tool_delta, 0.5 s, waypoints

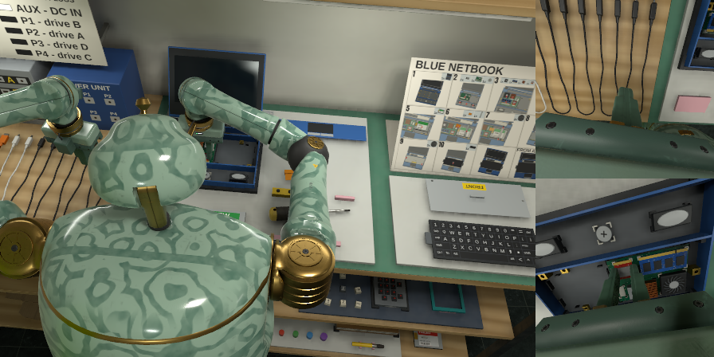R -138 967 800, 0 100 0, -100 0 8, 18. L -400 874 700, 1 100 6, 97 0 -25, 0. Base. Camera 1842, 3 80 60, 100 -3 0

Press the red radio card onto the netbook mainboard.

R499500500500500500515 L500500500 B500500500
